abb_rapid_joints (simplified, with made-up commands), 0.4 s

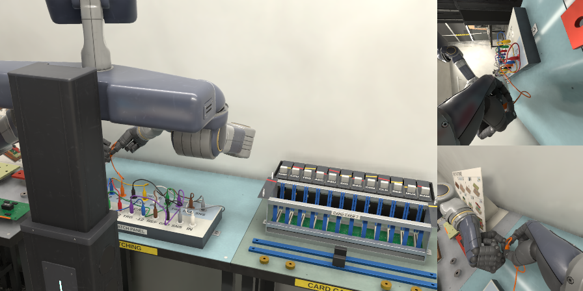R joints -2 67 -83 63 81 -35 52, 481 252 128, -42 64 -64, 89 43 -16, 0, tips 15 37 124, 18 57 125, 7 45 63, -10 42 56, -22 41 51. L joints 67 61 -82 67 121 -94 -162, 472 258 99, 48 -62 -61, 79 61 0, 0, tips 17 -37 106, 19 -51 108, 7 -45 63, -10 -43 56, -22 -42 51. Torso joints 560. Base. Camera -829 -551 787, 88 28 -39, 31 -95 1
T_ROB_R: MoveAbsJ [-2.0,67.0,-82.6,63.4,81.4,-34.5,51.9], v10, fine, tool0;
T_ROB_R: g_MoveTo 0.0;
T_ROB_R: Set_thumb [14.6,37.5,124.0];
T_ROB_R: Set_index [18.1,57.3,125.3];
T_ROB_R: Set_middle [6.5,44.7,62.7];
T_ROB_R: Set_ring [-9.9,42.5,56.0];
T_ROB_R: Set_little [-21.5,41.4,51.1];
T_ROB_L: MoveAbsJ [66.9,61.3,-82.0,66.6,120.6,-93.9,-162.4], v10, fine, tool0;
T_ROB_L: g_MoveTo 0.0;
T_ROB_L: Set_thumb [17.4,-37.2,106.4];
T_ROB_L: Set_index [19.2,-51.5,107.6];
T_ROB_L: Set_middle [6.8,-44.6,62.8];
T_ROB_L: Set_ring [-10.0,-43.2,56.1];
T_ROB_L: Set_little [-21.9,-42.3,51.1];
Set_torso [559.8];
Set_base [0.0,0.0,0.0];

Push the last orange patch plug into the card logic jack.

T_ROB_R: MoveAbsJ [-2.1,67.0,-82.6,63.4,81.3,-34.5,51.9], v10, fine, tool0;
T_ROB_R: Set_thumb [18.6,66.5,111.1];
T_ROB_R: Set_index [21.1,29.8,111.8];
T_ROB_R: Set_middle [6.5,44.7,62.5];
T_ROB_R: Set_ring [-10.0,42.7,55.6];
T_ROB_R: Set_little [-21.1,41.2,51.4];
T_ROB_L: Set_thumb [17.5,-33.8,106.4];
T_ROB_L: Set_index [18.2,-59.5,107.6];
T_ROB_L: Set_middle [6.3,-44.1,68.5];
T_ROB_L: Set_ring [-10.0,-40.6,63.8];
T_ROB_L: Set_little [-20.9,-40.2,56.1];
